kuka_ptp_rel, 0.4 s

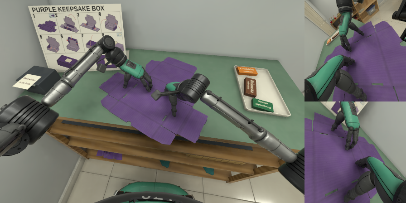R joints 36 33 -50 117 21 -80 43, 465 -55 17, 0 1 -100, 97 25 0, 96, tips 15 -12 123, 21 106 124, 4 106 125, -13 107 122, -28 104 102. L joints 56 23 -42 66 81 -86 -71, 544 99 19, -1 -1 -100, 11 99 -1, 96, tips 15 12 123, 21 -106 124, 4 -106 125, -13 -107 122, -28 -104 102. Torso joints 274. Base. Head 3 47. Camera 119 4 471, 61 3 -79, 5 -100 0

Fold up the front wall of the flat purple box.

R: PTP_REL {A1 -0.14, A2 -0.04, A3 -0.10, A4 -0.24, A5 -0.18, A6 0.30, A7 0.00}
L: PTP_REL {A1 -0.08, A2 -0.24, A3 -0.09, A4 -0.64, A5 -0.12, A6 0.29, A7 -0.49}
